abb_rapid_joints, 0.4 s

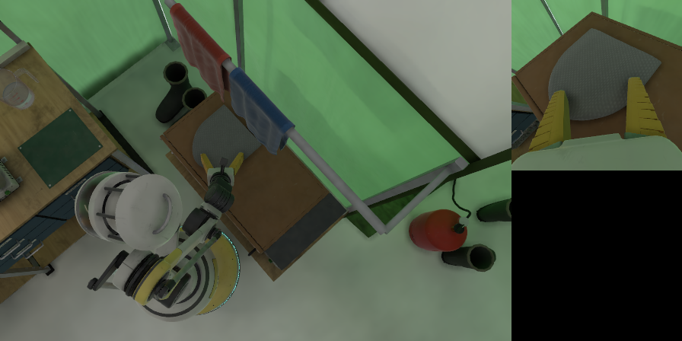R joints -60 8 154 30 55 135, 163 448 916, -7 70 -71, 100 10 -1, 111. Torso joints 42. Camera 291 115 2287, 0 20 -98, 100 6 1
MoveAbsJ [-60.3,8.1,153.9,30.1,54.9,135.2], vmax, fine, tool0;
g_MoveTo 111.0;
Set_torso [41.8];

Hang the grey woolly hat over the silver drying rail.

MoveAbsJ [-60.3,9.1,154.9,30.0,55.0,135.3], vmax, fine, tool0;
